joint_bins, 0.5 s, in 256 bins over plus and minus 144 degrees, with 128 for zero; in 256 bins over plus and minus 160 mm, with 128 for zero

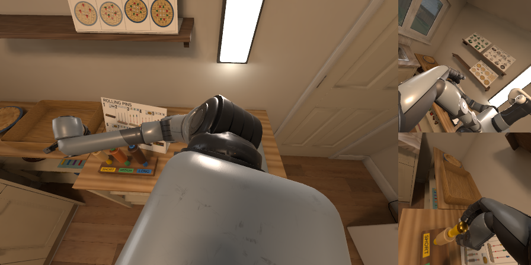R joints 32 30 -34 82 10 -74 62, 679 -239 266, -1 -1 -100, 91 -42 0, 33, tips 17 22 123, 26 72 124, 6 71 124, -13 40 66. L joints 16 60 68 114 -38 102 -105, 169 295 835, -27 -93 -24, -96 28 -1, 96, tips 17 13 122, 29 -106 123, 6 -107 125, -18 -107 121. Torso joints 871. Base. Head -71 54. Camera 73 -69 836, 19 -56 -81, -95 -32 0

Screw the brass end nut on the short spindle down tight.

132 139 126 126 170 144 70 88 128 128 128 128 128 128 128 128 128 128 128 129 128 128 128 128 128 128 128 255 128 128 128 128 128 128 128 128 128 128 128 128 127 128 128 128 128 128
